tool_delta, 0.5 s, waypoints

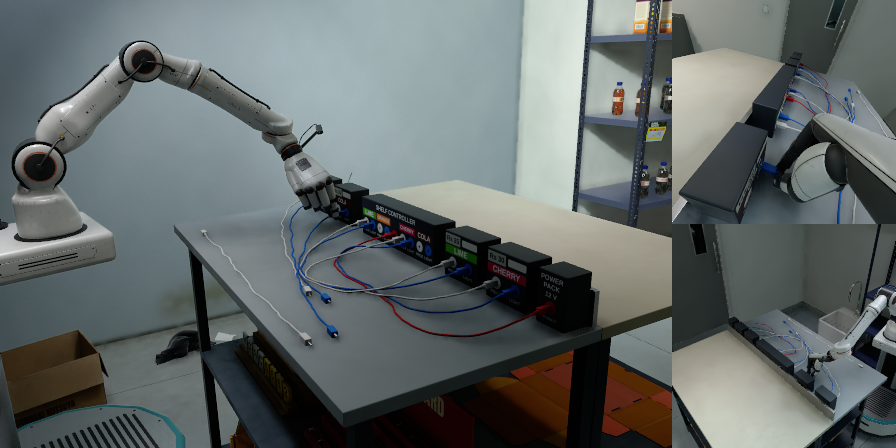R -27 448 1659, 33 93 17, 36 4 -93, 0, tips 20 55 176, 23 76 179, 9 64 89, -14 60 80, -31 60 72. Base. Camera 492, -1 28 96, 100 4 0

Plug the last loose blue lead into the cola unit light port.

R514497500500501499500t503520493i504477491m500500500r500500500l501499501 B500500500
